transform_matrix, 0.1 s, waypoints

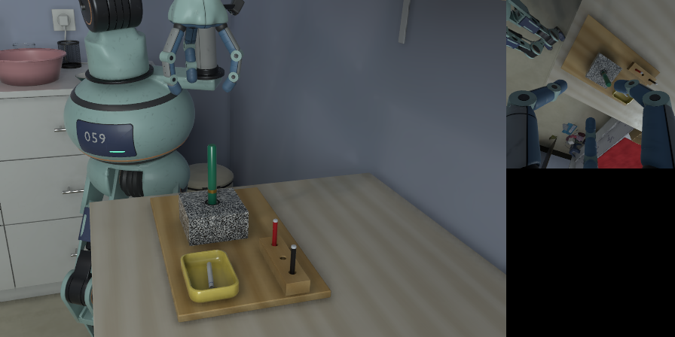R 334 320 261, 0 0 -100, 86 51 0, 79, tips 0 -48 147, 41 24 147, -41 24 146. Base. Camera 1126 563 446, -91 -17 -38, -19 98 2
matrix: -0.509 0.861 0.000 0.334 0.861 0.509 -0.004 0.320 -0.003 -0.002 -1.000 0.261; gripper: 0.079; thumb: 0.000 -0.048 0.147; index: 0.041 0.024 0.147; middle: -0.041 0.024 0.146
base: 0.000 0.000 0.000

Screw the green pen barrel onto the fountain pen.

done
